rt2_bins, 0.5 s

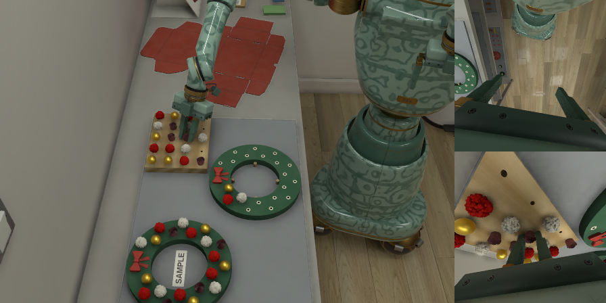R 441 -611 51, 41 -11 -91, 26 97 0, 22. L 348 28 312, 0 0 -100, 0 100 0, 110. Base. Camera 1392 -209 1105, -65 -19 -74, -28 96 0

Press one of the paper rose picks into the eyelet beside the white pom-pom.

0 128 129 145 128 129 132 218 128 128 128 128 128 128 0 128 128 128
